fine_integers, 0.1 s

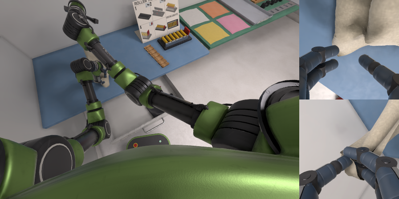R 769 270 1181, 72 38 -59, -69 30 -66, 0, tips 0 -3 142, 12 0 144, -12 2 145. L 603 251 870, 5 3 -100, 88 -48 3, 29, tips 0 23 145, 12 -23 146, -12 -23 146. Base. Head -9 66. Camera 94 -7 1544, 40 -6 -91, -15 -99 0
76865,27038,118095,-14431,16703,-2555,0,0,-335,14158,1151,40,14426,-1152,174,14495,60319,25120,87004,26938,16063,937,2893,0,2298,14523,1152,-2287,14607,-1152,-2324,14613,0,0,0,-1493,11488

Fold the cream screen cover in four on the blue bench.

76855,27025,118111,-14425,16705,-2553,0,0,1861,12734,1151,-1792,13338,-1151,-1843,13290,60267,25271,85839,28489,13624,91,2666,0,2119,14506,1152,-2150,14657,-1152,-2109,14663,-16,7,1,-1489,11487
